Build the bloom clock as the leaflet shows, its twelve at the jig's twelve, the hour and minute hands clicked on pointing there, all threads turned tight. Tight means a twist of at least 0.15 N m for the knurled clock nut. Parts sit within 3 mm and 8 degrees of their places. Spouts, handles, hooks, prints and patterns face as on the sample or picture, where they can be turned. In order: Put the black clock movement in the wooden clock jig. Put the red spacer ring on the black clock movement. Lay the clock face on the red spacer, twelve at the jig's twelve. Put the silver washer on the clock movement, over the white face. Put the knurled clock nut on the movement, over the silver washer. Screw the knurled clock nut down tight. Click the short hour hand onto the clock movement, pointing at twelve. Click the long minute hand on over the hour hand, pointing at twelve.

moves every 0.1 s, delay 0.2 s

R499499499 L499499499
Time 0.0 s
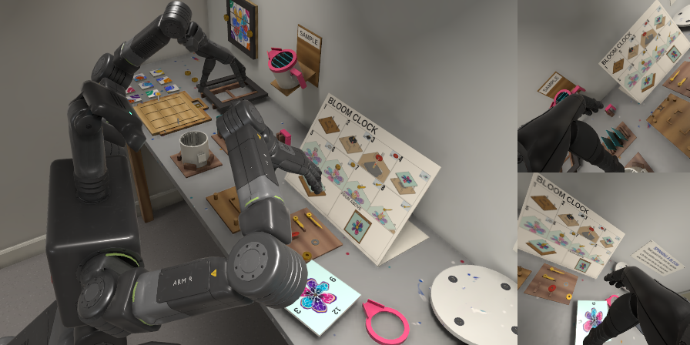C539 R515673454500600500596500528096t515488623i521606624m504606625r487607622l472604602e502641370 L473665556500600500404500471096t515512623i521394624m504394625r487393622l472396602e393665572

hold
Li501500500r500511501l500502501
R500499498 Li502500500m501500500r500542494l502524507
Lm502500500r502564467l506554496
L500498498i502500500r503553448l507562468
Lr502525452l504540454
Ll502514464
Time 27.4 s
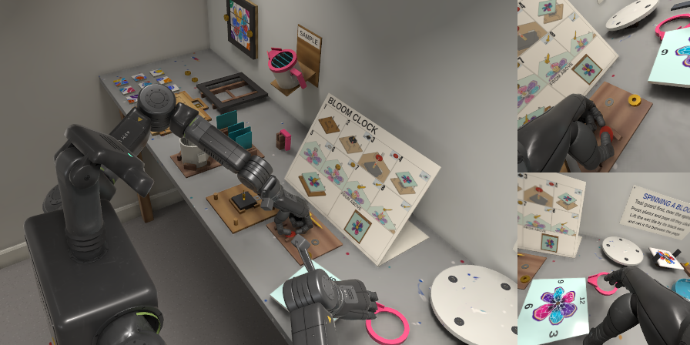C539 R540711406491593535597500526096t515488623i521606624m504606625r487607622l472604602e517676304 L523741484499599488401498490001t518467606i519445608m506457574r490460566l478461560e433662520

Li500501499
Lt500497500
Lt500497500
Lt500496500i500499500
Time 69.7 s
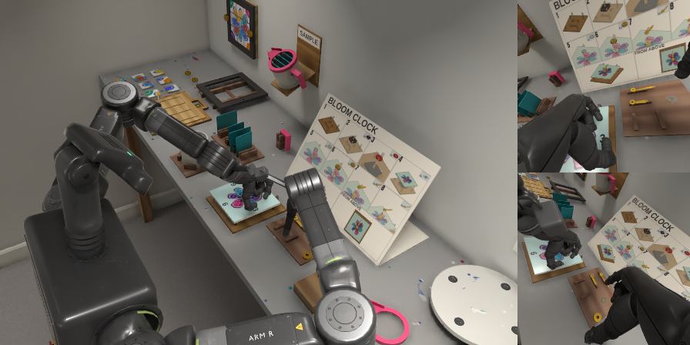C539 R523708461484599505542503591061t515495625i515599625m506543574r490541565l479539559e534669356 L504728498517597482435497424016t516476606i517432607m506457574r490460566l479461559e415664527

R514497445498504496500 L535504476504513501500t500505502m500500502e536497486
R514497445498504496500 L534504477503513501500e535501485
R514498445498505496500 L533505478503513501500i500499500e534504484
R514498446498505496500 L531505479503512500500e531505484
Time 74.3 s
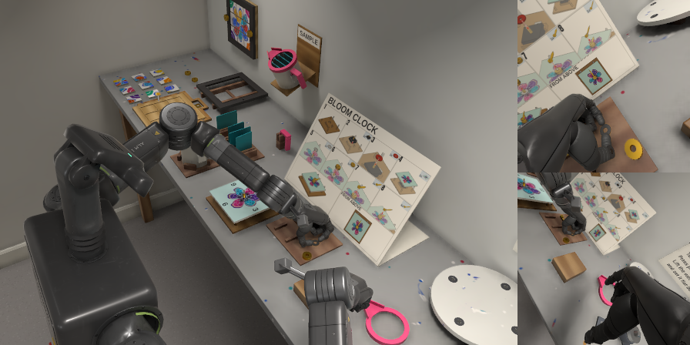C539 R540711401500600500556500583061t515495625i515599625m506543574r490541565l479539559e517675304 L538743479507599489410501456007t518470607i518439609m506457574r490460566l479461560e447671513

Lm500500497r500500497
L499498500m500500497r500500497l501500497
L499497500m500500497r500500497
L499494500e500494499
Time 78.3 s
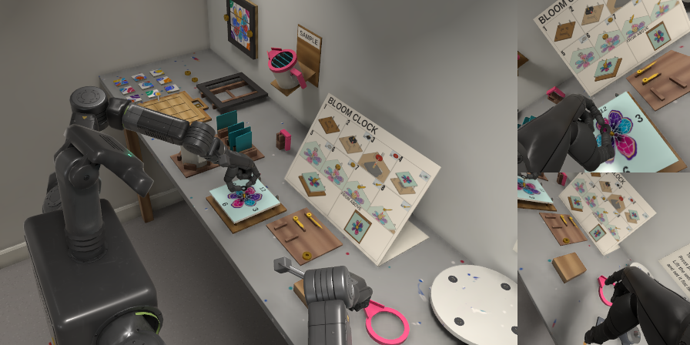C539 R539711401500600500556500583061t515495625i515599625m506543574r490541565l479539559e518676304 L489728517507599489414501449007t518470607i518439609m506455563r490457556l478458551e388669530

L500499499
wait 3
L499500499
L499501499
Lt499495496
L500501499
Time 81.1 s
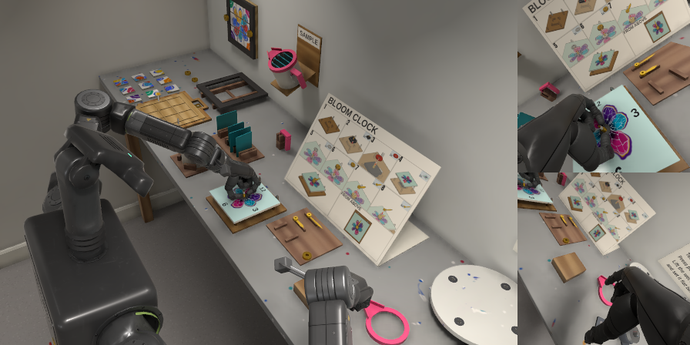C539 R540709401500600500556500583061t515495625i515599625m506543574r490541565l479539559e517676303 L489736517507599489414501449008t517470606i518438608m506456565r490458558l478459553e389671531

R506503488 L500490500t500507501i499492500m500501503r500500502l500500502
R502505494 L503484496501497500500t500506500i499492499m500501505r500503503l500500503
R500504498 L508481488501493501500t500504500m500500506r500502506l500501503e515486499
L515484479501488501500m500500506e533481497
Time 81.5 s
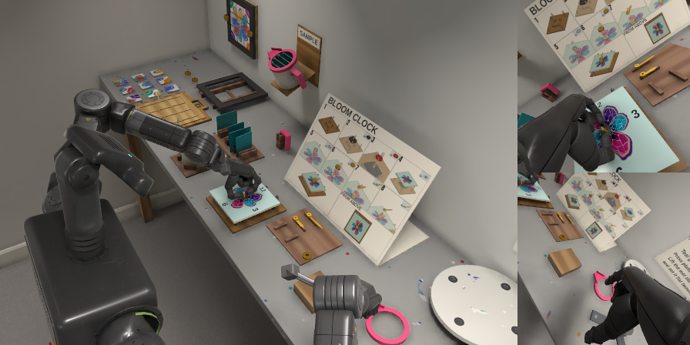C539 R543709395500600500556500583061t515495625i515599625m506543574r490541565l479539559e514677299 L489733517508599489414501449015t517475607i518433608m506456566r490458558l478459553e389670531

R500501499 L522491471502484501500r500500504l500500502e548480495
L526499466502481502500m500500503r500499503l500500502e559484492
L527501464502481502500r500500502e565486486
L527502465501480502500l501501503e566489480
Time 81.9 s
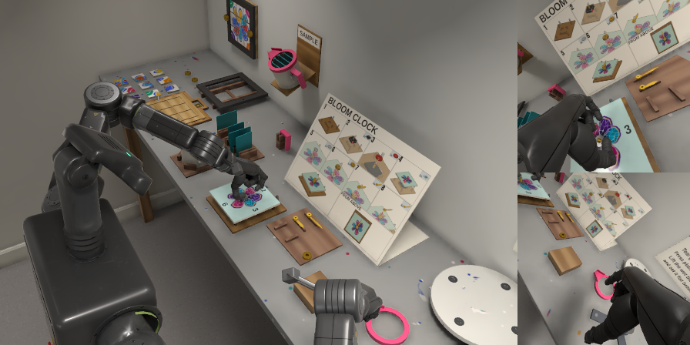C539 R543711395500600500556500583061t515495625i515599625m506543574r490541565l479539559e514677299 L496728508508599493425501434020t517477606i517429607m506456573r490460564l478460556e407663529

L526502466501480502500r500500501e563489475
L525503466501481502500
L526502465502481502500
L526503466501481502500
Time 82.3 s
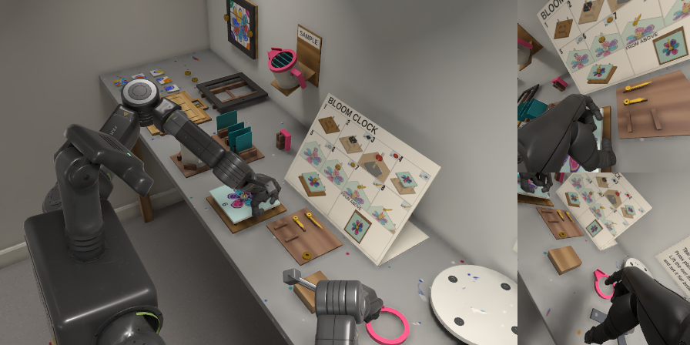C539 R543711395500600500556500583061t515495625i515599625m506543574r490541565l479539559e514677299 L507730494506600496447500415020t517477606i517429607m506456574r490460566l479461559e433659519

L526503466501480502500
L526502466500480502500e547506457
L526503466500481502500e544507453
L524504468500483502500
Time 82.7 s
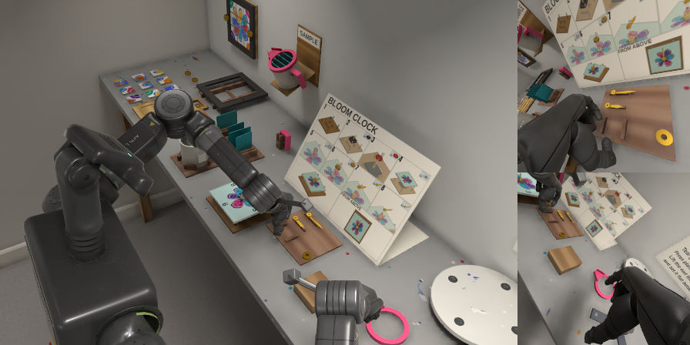C539 R543711395500600500556500583061t515495625i515599625m506543574r490541565l479539559e514677299 L518731480503600500472500404020t517477606i517429607m506456574r490460566l479461560e455661503

R498498501 L520505472500484502500
L515508479500487501500
L510510487500492500500
L505509493e508514490
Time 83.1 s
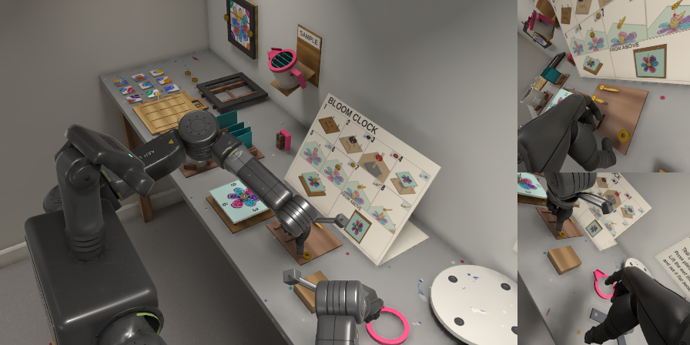C539 R543711395500600500556500583061t515495625i515599625m506543574r490541565l479539559e514677299 L528733467500600500496500400020t517477606i517429607m506456574r490460566l479461560e467666487

L501505498500499500500e504513497
L499502500e502510500
hold
hold
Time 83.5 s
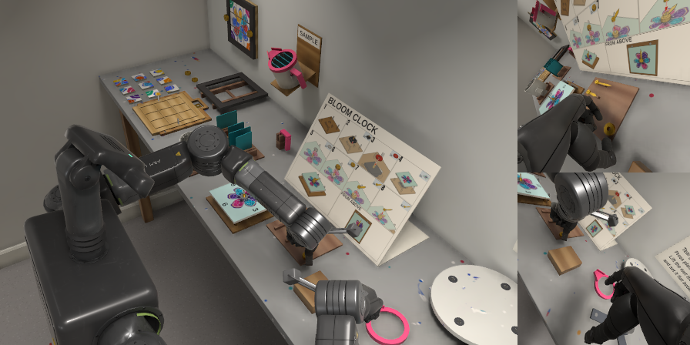C539 R543711395500600500556500583061t515495625i515599625m506543574r490541565l479539559e514677299 L531737464499600500502500400020t517477606i517429607m506456574r490460566l479461560e469671485

hold
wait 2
L498499501
L498499502
hold
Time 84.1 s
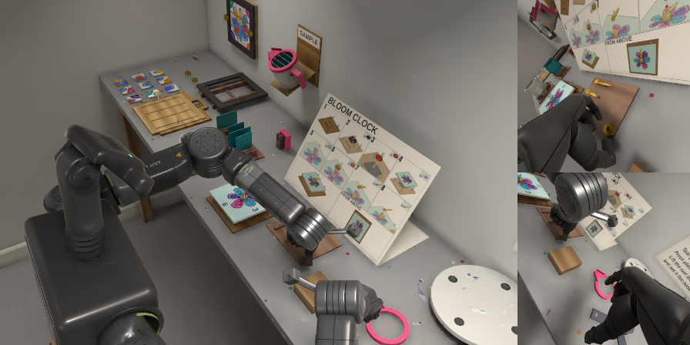C539 R543711395500600500556500583061t515495625i515599625m506543574r490541565l479539559e514677299 L530737464500600500501500400020t517477606i517429607m506456574r490460566l479461560e469671485

hold
hold
L499503502
L499508504
L499512505
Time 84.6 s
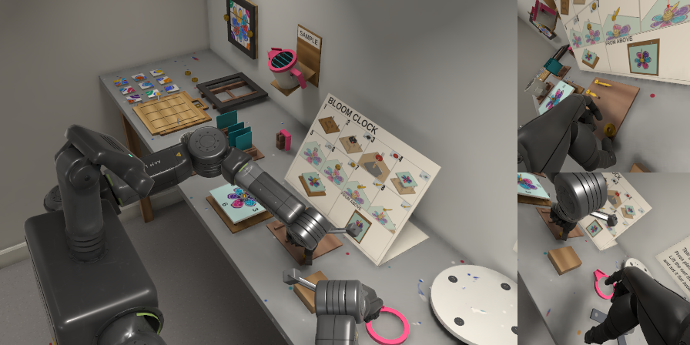C539 R543711395500600500556500583061t515495625i515599625m506543574r490541565l479539559e514677299 L530738465500600500501500400020t517477606i517429607m506456574r490460566l479461560e469671485

L499512503
L499509501
L499505500
hold
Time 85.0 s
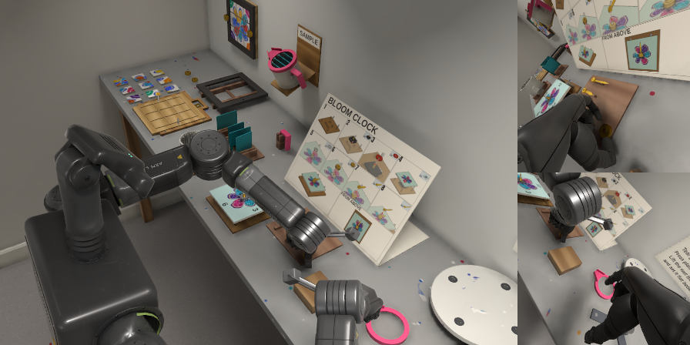C539 R543711395500600500556500583061t515495625i515599625m506543574r490541565l479539559e514677299 L530742466499600500501500400020t517477606i517429607m506456574r490460566l479461560e469674486

hold
hold
Lt501495500i500505500
hold
hold
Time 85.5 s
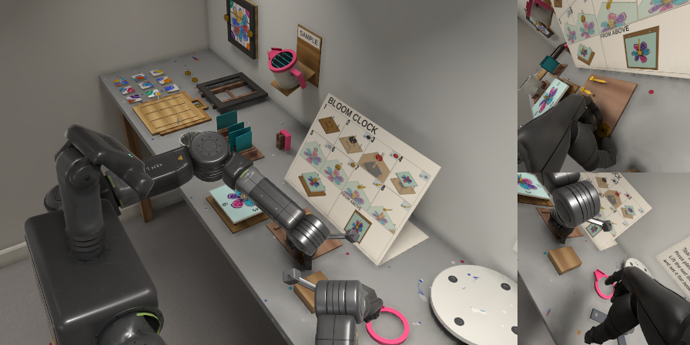C539 R543711395500600500556500583061t515495625i515599625m506543574r490541565l479539559e514677299 L531743466500600500501500400019t517477606i517430607m506456574r490460566l479461560e469675486

Lt500498500i500505500
Li501505500
Lt500498500
Lt500501500i500501500
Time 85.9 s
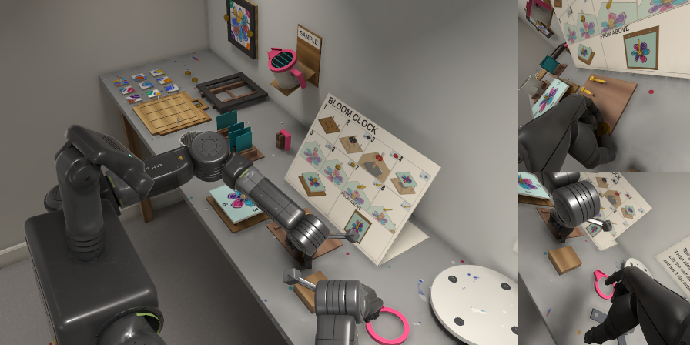C539 R543711395500600500556500583061t515495625i515599625m506543574r490541565l479539559e514677299 L530743466500600500501500400011t517472606i518436608m506456574r490460566l479461560e469675486

Lt500498498i500503498m500500499r500500499l500500499
Lt501494497i501506497m500500497r500500497l500500497
Lt501491497i502508496l501500497
L499498500i501507497m500500497r500500497
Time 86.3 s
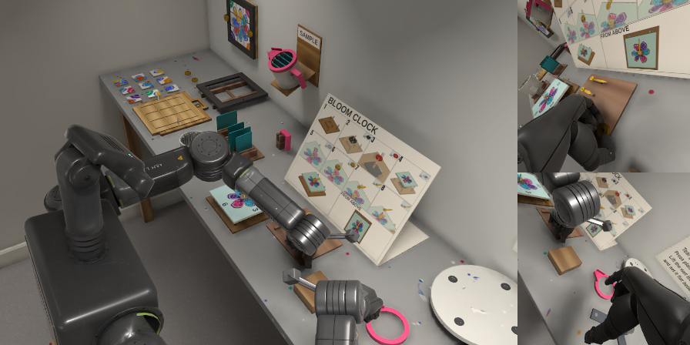C539 R543711395500600500556500583061t515495625i515599625m506543574r490541565l479539559e514677299 L530743466500600500501500400010t517472606i518437607m507456573r490460565l479461558e469675486

L499496500t501494498i501507498m500500497r500500497l501499498
L499494500t500497498i500504499m500500497l500500498
L498493501m500500497r500500497l500500498
L498493501t500497498m500500497r499500497l500500498
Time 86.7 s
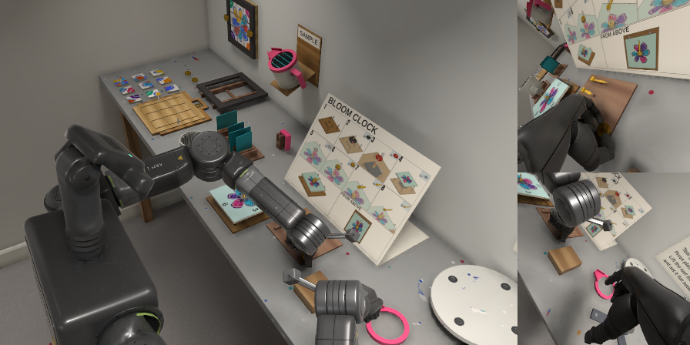C539 R543711395500600500556500583061t515495625i515599625m506543574r490541565l479539559e514677299 L531742466500600500501500400009t518471607i518437608m507456569r491460561l479460555e469674486

L499494500i501505498m500500497l500499498
L499495500
Lm500499498r500499498l500499498
L499497501
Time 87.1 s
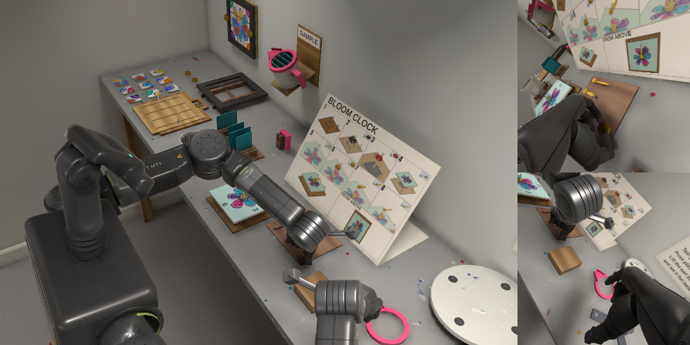C539 R543711395500600500556500583061t515495625i515599625m506543574r490541565l479539559e514677299 L531740466500600500501500400009t517471607i518437608m507456565r490460559l479460553e469673486

hold
Lm500500499r500498499
L498499500
hold
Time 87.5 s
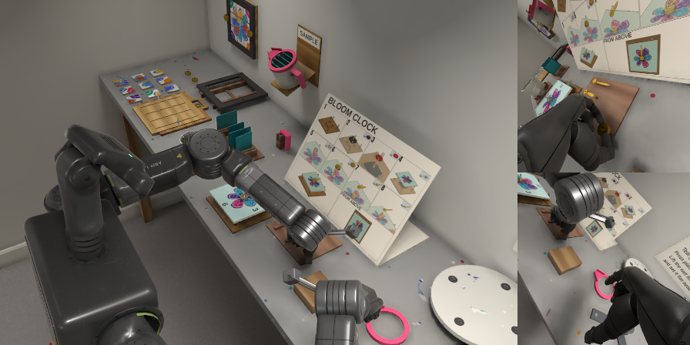C539 R543711395500600500556500583061t515495625i515599625m506543574r490541565l479539559e514677299 L530740466500600500501500400010t517471607i518437608m507455564r490458557l478459552e469673486

hold
L498495502500499499500
L495491505500496499500
L490488511500491500500
L484487518500485500500
L477487526500479500500e491491514
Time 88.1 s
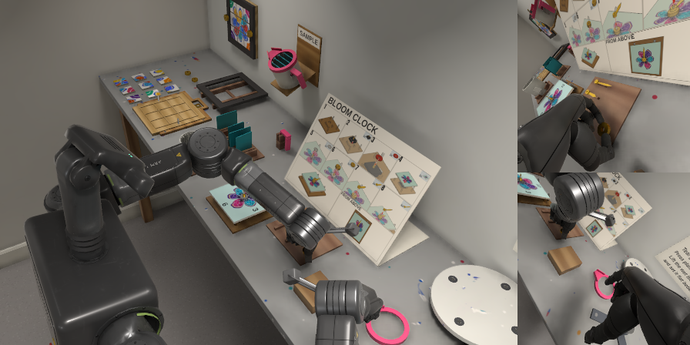C539 R543711395500600500556500583061t515495625i515599625m506543574r490541565l479539559e514677299 L529738467500600500505500400010t517471607i518437608m507455563r490458557l478459552e468672488

L471488534500475500500e487483517
L467488539500471500500t501497498l500499500e483476518
L465488541500469500500t501496498i501506498e482479519
L464488542500468501500t501495497i501507497e479481520
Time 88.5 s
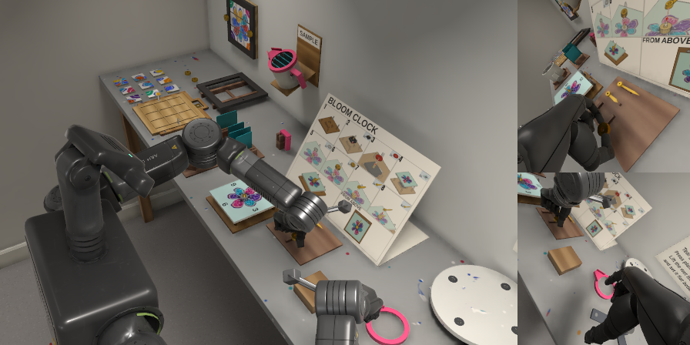C539 R543711395500600500556500583061t515495625i515599625m506543574r490541565l479539559e514677299 L520733479500600500535500406010t517471607i518437608m507455563r490458557l478459552e462665495

Re500500499 L464489542500469501500t500493497i501508497m500500499r500499499e478481519
L464488542500469501500t500492496i501509496l500500499e477477515
L465489540500469500500e477479514
L469489538500471500500
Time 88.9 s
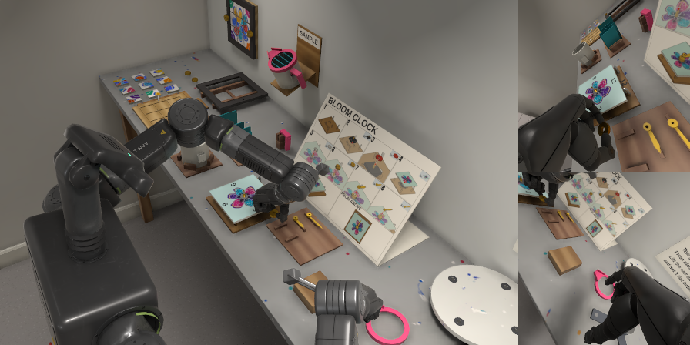C539 R543711395500600500556500583061t515495625i515599625m506543574r490541565l479539559e514677299 L506729496500600500573500431010t518471607i518437608m507455563r490457556l478458551e453657503

L472492534500475500500t502491496
L476497528500480501500t501494497i501507497e483495511
L480500522500484501500t501497498i501504499e490487501
L487502514500490500500e497490498
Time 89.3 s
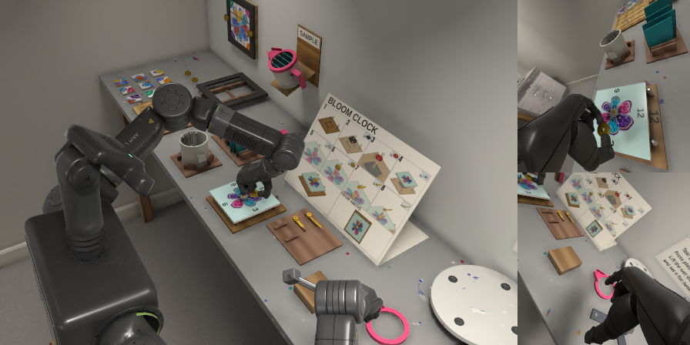C539 R543711395500600500556500583061t515495625i515599625m506543574r490541565l479539559e514677299 L493725511500600500593500464009t517471607i518437608m507455563r490457556l478458551e444653510

L492505509500495500500i501504498m500500501l501500501e498497500
R499499500 L495506505r500500501
L497504502
hold
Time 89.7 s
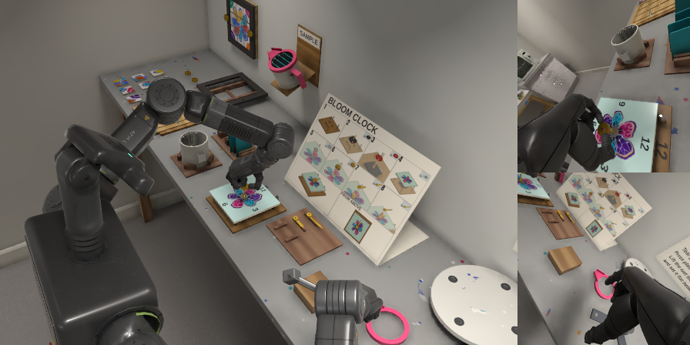C539 R543711395500600500556500583061t515495625i515599625m506543574r490541565l479539559e514677299 L489727516500600500597500477009t518471607i518437608m507455563r490457556l478458551e442651509

hold
hold
hold
L499500499t500496497i500505498e503498497
L499501499t501495497i501507498e501497497
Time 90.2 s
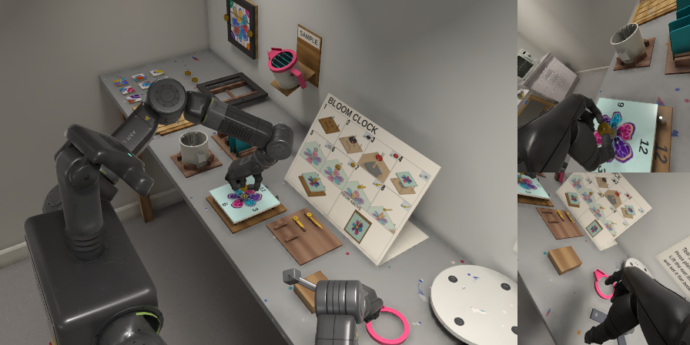C539 R543711395500600500556500583061t515495625i515599625m506543574r490541565l479539559e514677299 L488728516500600500597500477009t518471607i518437608m507455563r490457557l478458551e442651510

L498501499i501507497r499500499e501498498
L498501500m500500499e502499498
L499502500l500500499
L499504500t500494497
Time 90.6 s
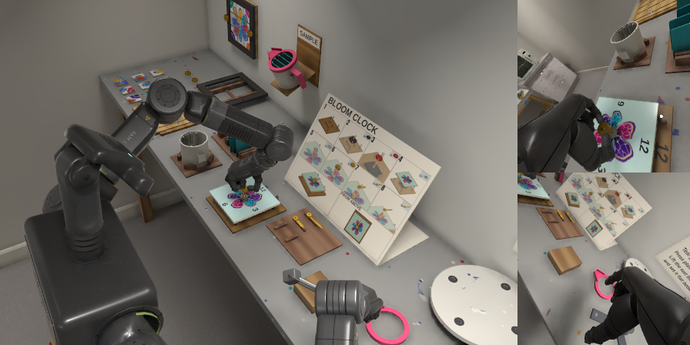C539 R543711395500600500556500583061t515495625i515599625m506543574r490541565l479539559e514677299 L488729516500600500597500476009t518471607i518437608m507455563r490457556l478458551e443650509

L498506500
L498508501
L499507501e504502498
L499506501e503501498
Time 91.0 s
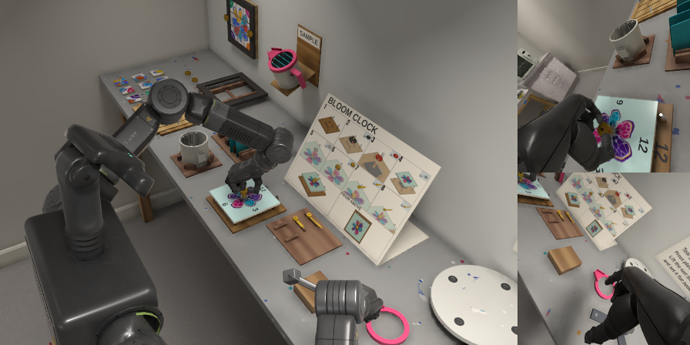C539 R543711395500600500556500583061t515495625i515599625m506543574r490541565l479539559e514677299 L488731516500600500597500476009t518470607i518437608m507455563r489457556l478458551e444651509

L499504500e502500498
L499503500
L499502500
L498501500500502499500
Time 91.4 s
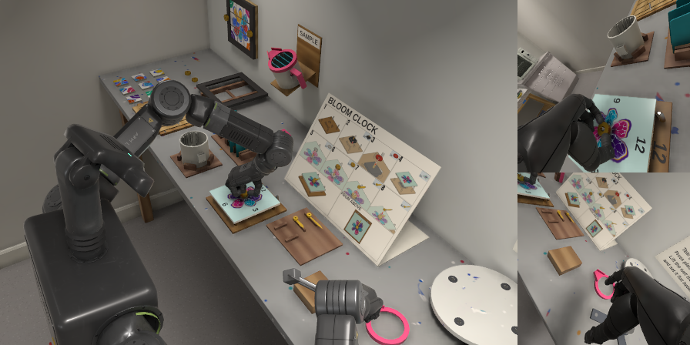C539 R543711395500600500556500583061t515495625i515599625m506543574r490541565l479539559e514677299 L488734516500600500597500476009t518470606i518437608m507455563r489457556l478458551e445651508

L498501500500512499500
L498501500500525500500t501493497i502508497e493497504
L498501501500541501500t501492496i502510496e486502512
L498501501500552500500t501490495i502511495e476503519
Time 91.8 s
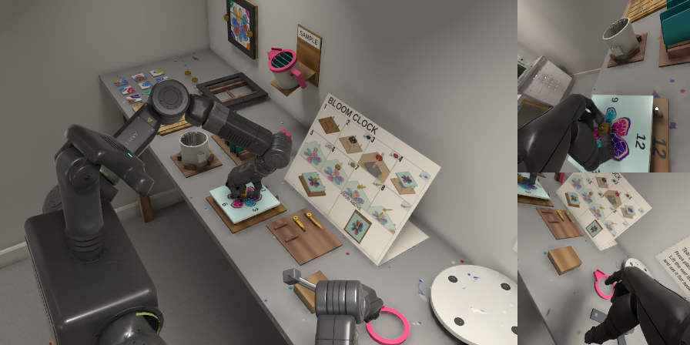C539 R543711395500600500556500583061t515495625i515599625m506543574r490541565l479539559e514677299 L488734516500600500589500455009t518470606i518437608m507455563r489457556l478458551e443650509

L498501501500557500500t501489495i502513494e471508523
L499501501500558500500t501487494i502514493e464511526
L499501501500558500500i502515493e458517528
L499501501500558499500e451520528
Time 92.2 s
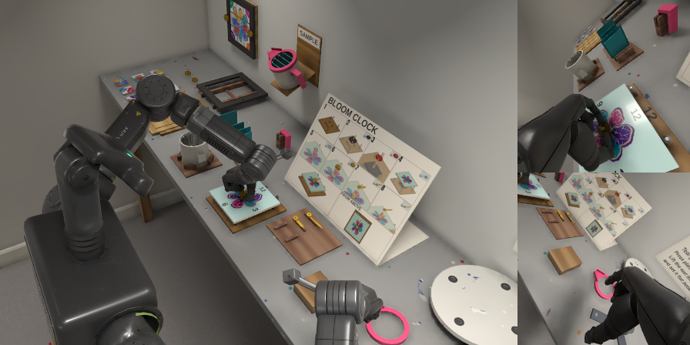C539 R543711395500600500556500583061t515495625i515599625m506543574r490541565l479539559e514677299 L488734516500600500540500408009t517470606i518437608m507455563r489457556l478458551e431653517

L499501501500558499500
L499501500500558500500
L500501500500558500500e442524517
L500501500500558500500
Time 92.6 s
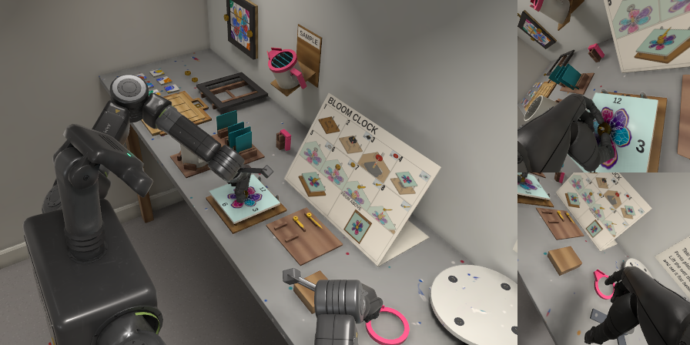C539 R543711395500600500556500583061t515495625i515599625m506543574r490541565l479539559e514677299 L488734517500600499451499413009t517470606i518437608m507455563r489457556l478458551e411659527

L499501500500553499500
L499501499500548499500
L499501499500543500500
L499501499500540500500
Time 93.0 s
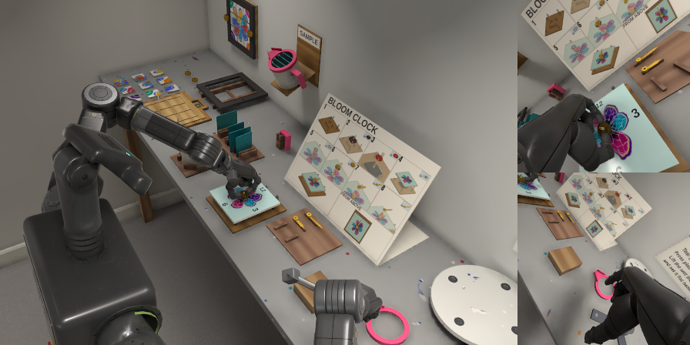C539 R543711395500600500556500583061t515495625i515599625m506543574r490541565l479539559e514677299 L488734517499600499409499459009t517470607i518437608m507455563r489457556l478458551e393667530

L499501499500537499500
L499501499500536499500e498512503
Re500502500 L500501499500538499500e504521503
L500501499500540499500e510528504
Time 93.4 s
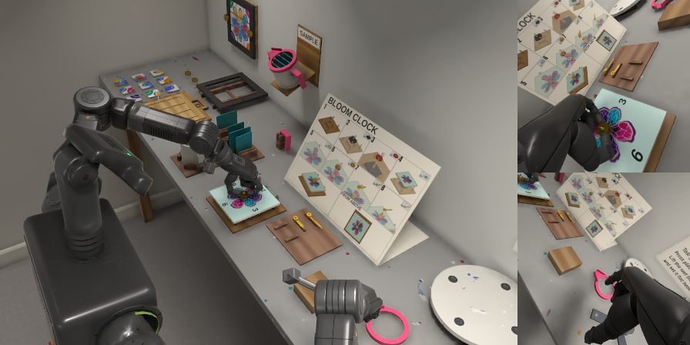C539 R543711395500600500556500583061t515495625i515599625m506543574r490541565l479539559e514677299 L489734517499600500402499518009t517470607i518437608m507455563r489457556l478458551e389670531

Re499498499 L500501499499542500500e517528503
L499501499500549500500
L499501499499555500500
L499501499499558500500
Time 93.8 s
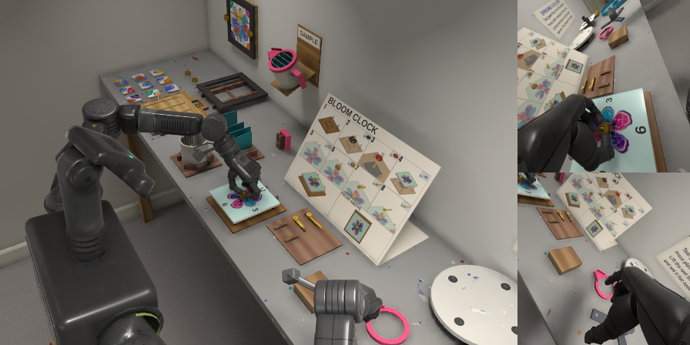C539 R543710395500600500556500583061t515495625i515599625m506543574r490541565l479539559e514676299 L489734517500600501432499573009t517470607i518437608m507455563r489457556l478458551e396680532

L499501499499555500500
L499501499500546500500
L499501499500533500500
L499501499500518500500
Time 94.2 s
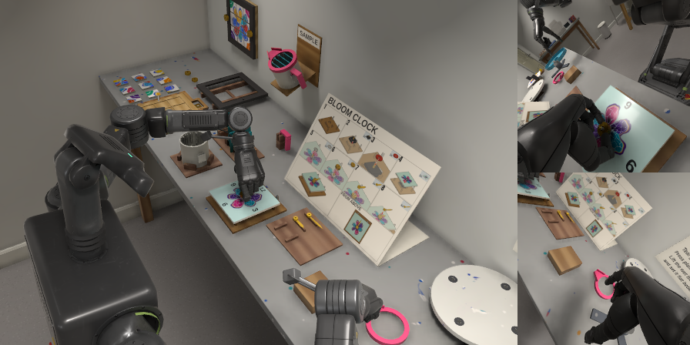C539 R543711395500600500556500583061t515495625i515599625m506543574r490541565l479539559e514677299 L489734516500600500490500600009t517470607i518437608m507455563r489457556l478458551e415683530

hold
hold
Lt502488494i503513493
Lt501494497i501506497
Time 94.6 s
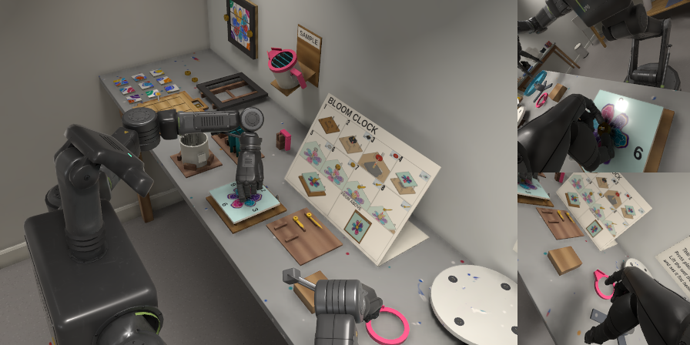C539 R543711395500600500556500583061t515495625i515599625m506543574r490541565l479539559e514677299 L489734516500600500506500600009t517470607i518437608m507455563r489457556l478458551e419684529

Lt500501500i500500501
L498501500500498501500i499499500
L498501500500487500500t500502500i500498500
L499500500500474500500t500503500i500497499e475498506
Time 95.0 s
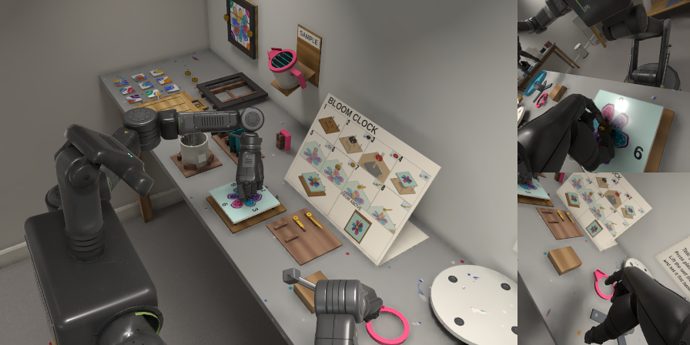C539 R543711395500600500556500583061t515495625i515599625m506543574r490541565l479539559e514677299 L489734516500600500505500600010t518471607i518436609m507455563r489457556l478458551e419684529

L499499500500459500500t500504501i500497500
L499498500500449500500t499503500
L498499501500445500500i499498500m500500501r500501501l500500501e450495505
L498499501500445499500t500499500m500501505r500502503l500502504
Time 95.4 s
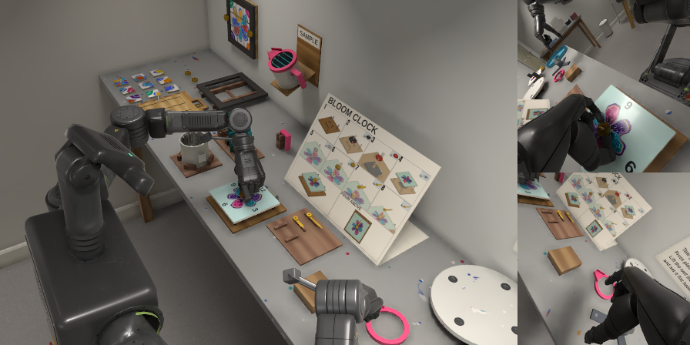C539 R543711395500600500556500583061t515495625i515599625m506543574r490541565l479539559e514677299 L489735516499600500455499589015t517475607i518433608m507455563r489457556l478458551e405683531

L499498500500450499500m500502507r501503505l500501503
L500498499500455499500t500499500m500502508r500502506l501502505
L500498499500458499500m500500506l501500502
L499499500500459500500m500499505
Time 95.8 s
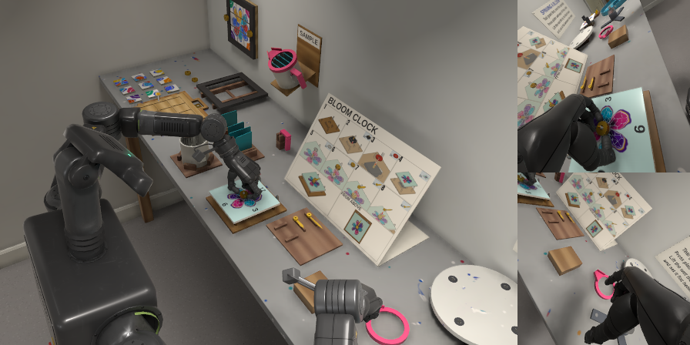C539 R543711395500600500556500583061t515495625i515599625m506543574r490541565l479539559e514677299 L489735517499600500405499531014t517474607i517432608m507458570r490460562l478460555e391681532

L499499500500460500500r500500502l500500502
L499499500500459500500r500500502
L500499500500457500500
L500499500500454500500r500500502l500500502
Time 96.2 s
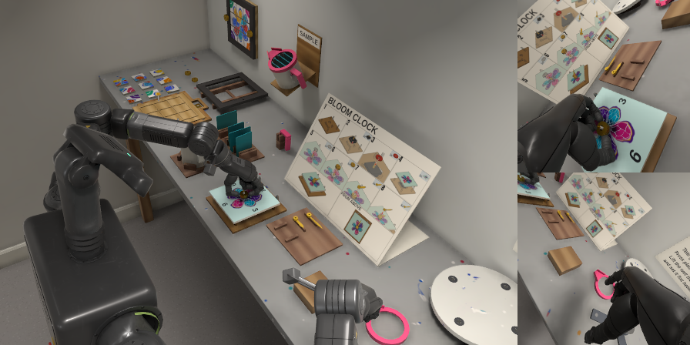C539 R543711395500600500556500583061t515495625i515599625m506543574r490541565l479539559e514677299 L488735517499600500402499482015t517474607i517432608m507456574r490460564l478460557e388679531

L500499500500450500500e532494501
L499499500501445500500l501500501
L499499500501443500500
L499499499500442500500l501501501e556499492
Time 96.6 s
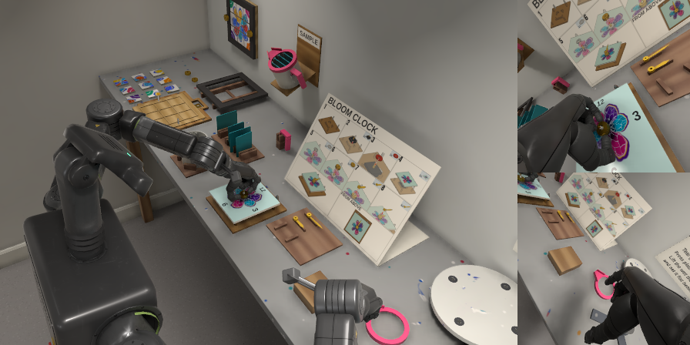C539 R543710395500600500556500583061t515495625i515599625m506543574r490541565l479539559e514676299 L488734517500600499436500423015t517474607i517432608m507456574r490460566l478460559e400678532

L499499499500442501500e556496488
L499499499500442502500e553484484
L499500499500442502500e549473480
L499499499500442501500e543466477
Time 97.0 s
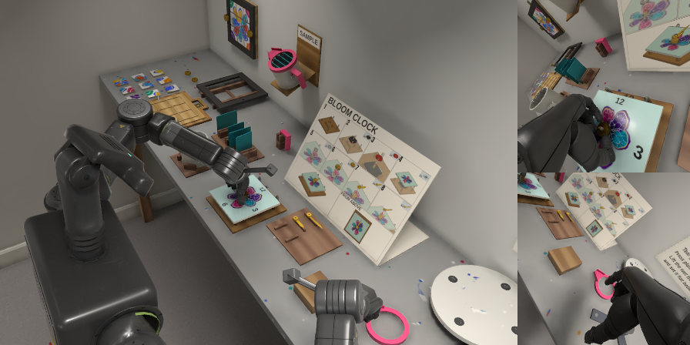C539 R543711395500600500556500583061t515495625i515599625m506543574r490541565l479539559e514676299 L488735516501600499512499401015t517474607i517432608m507456574r490460566l479461560e422676527

L499498499500442501500e538467475
L499497500500443500500e531471476
L499498500500454500500e523484482
Re500499499 L499499499500469500500e518479481
